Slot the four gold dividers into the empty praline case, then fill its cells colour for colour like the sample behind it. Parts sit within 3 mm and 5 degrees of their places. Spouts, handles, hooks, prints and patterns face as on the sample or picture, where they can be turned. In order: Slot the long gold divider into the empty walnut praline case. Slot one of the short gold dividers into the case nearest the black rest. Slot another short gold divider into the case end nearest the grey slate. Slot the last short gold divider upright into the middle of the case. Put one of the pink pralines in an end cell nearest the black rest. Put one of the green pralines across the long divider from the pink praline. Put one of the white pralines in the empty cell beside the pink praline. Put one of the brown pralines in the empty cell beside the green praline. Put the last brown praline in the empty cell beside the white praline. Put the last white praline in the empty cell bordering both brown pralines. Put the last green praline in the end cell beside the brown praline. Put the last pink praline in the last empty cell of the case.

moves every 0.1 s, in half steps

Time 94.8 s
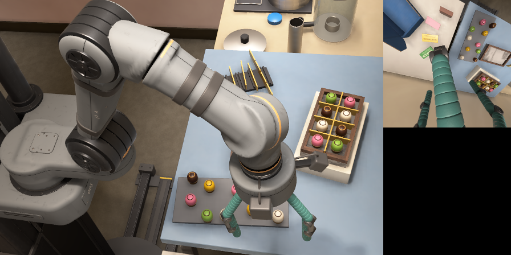C553 R518704344510600501422507562128e461607366

hold
B500503500
B500509500
B500518500
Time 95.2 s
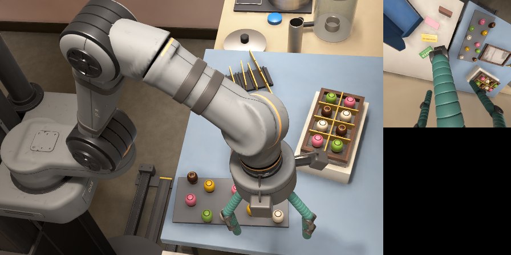C553 R518704345510599502422507562128e461607368

B500528500
B500537500
B500545499
B500552499
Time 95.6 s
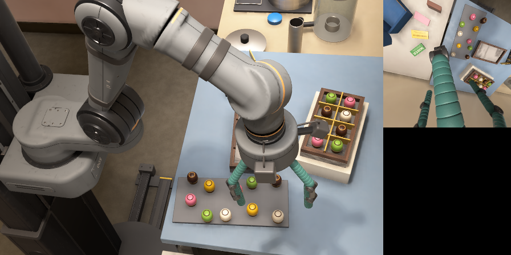C553 R521704362510599502422507562128e464607382

B500558499
B500562500
B499566500
B499568499
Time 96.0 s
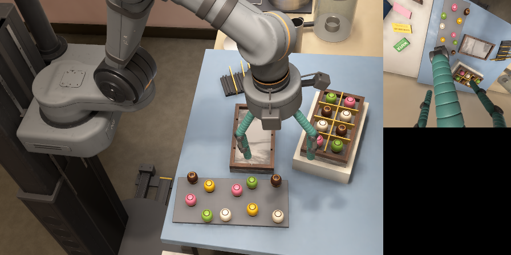C553 R526704386510600501422507563128e469607408

B500570499
B500570499
B500568500
B500565500
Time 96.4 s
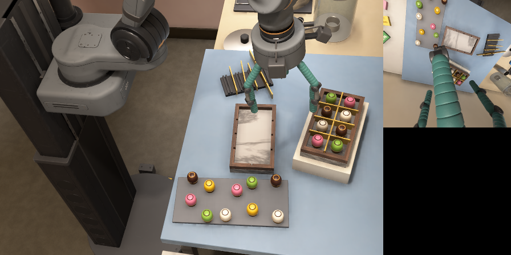C553 R532704419510600501422507563128e474607437

B499562499
B499557499
B500550500
B500543500
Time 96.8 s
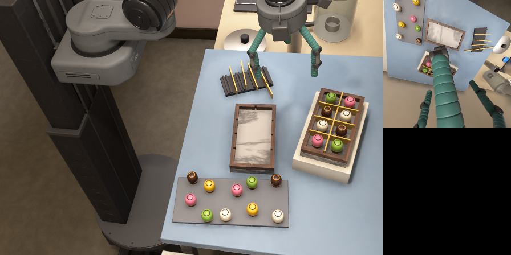C553 R536704440510600501422507563128e479607462

B500536500
B500527499
B500518500
B500508500
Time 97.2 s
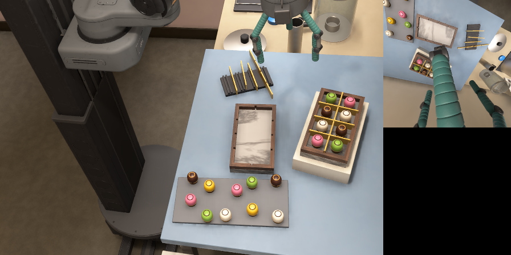C553 R539704452510600501423507563128e481607474

hold
hold
hold
hold
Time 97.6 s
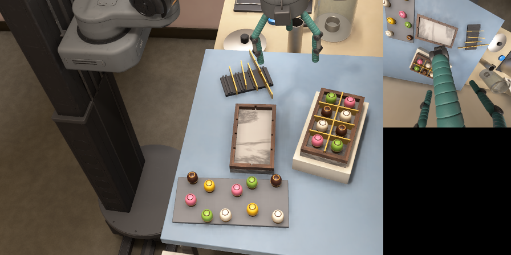C553 R538704451510600501423507563128e481607474

R494498510500500500460
R481496517500502502460
R465492531500504504460
R452488546500504506460
